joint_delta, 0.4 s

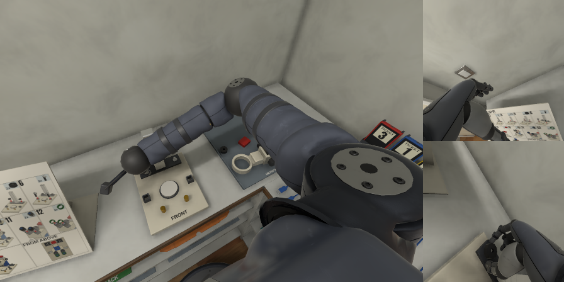R joints 73 28 -104 100 30 -74 79, 545 -93 47, 2 -21 -98, 99 12 0, 20, tips 9 22 124, 21 71 125, 6 44 70, -10 42 62, -22 41 56. L joints 103 47 -70 104 75 -96 54, 550 200 443, 0 0 -100, -100 0 0, 96, tips 15 12 123, 21 -106 124, 4 -106 125, -13 -107 122, -28 -104 102. Torso joints 738. Base. Head -40 50. Camera 109 -49 644, 49 -41 -77, -64 -76 0

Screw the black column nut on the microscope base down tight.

R500500500500500500500480t496519499i506482497m500500499r500500500l501500499 B500500500 E500499
